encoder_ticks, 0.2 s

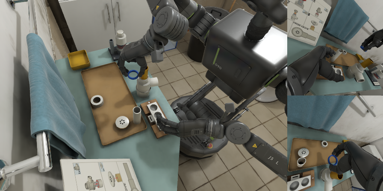R joints 149 30 -110 108 93 -100 114, 510 -158 965, 0 0 -100, 70 -72 0, 35, tips 15 19 124, 24 69 126, 7 70 126, -10 41 59, -22 40 54. L joints 81 58 -77 137 25 -32 132, 455 14 875, 0 -94 -34, -100 0 0, 85, tips 15 3 124, 21 -96 126, 4 -97 126, -13 -97 122, -28 -97 106. Torso joints 123. Base. Camera 714 182 1392, -35 -45 -82, -82 57 4
3743,2388,796,3274,3107,916,3343,35,15,19,124,24,69,126,7,70,126,-10,41,59,-22,40,54,2971,2707,1176,3603,2328,1683,3546,85,15,3,124,21,-96,126,4,-97,126,-13,-97,122,-28,-97,106,123,0,0,2048

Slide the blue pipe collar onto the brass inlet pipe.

3799,2456,826,3397,3149,896,3354,21,16,27,124,24,65,125,7,67,125,-10,40,60,-21,40,53,2974,2707,1177,3603,2331,1681,3545,85,16,4,124,21,-97,126,4,-97,126,-12,-97,122,-27,-97,106,122,0,0,2048
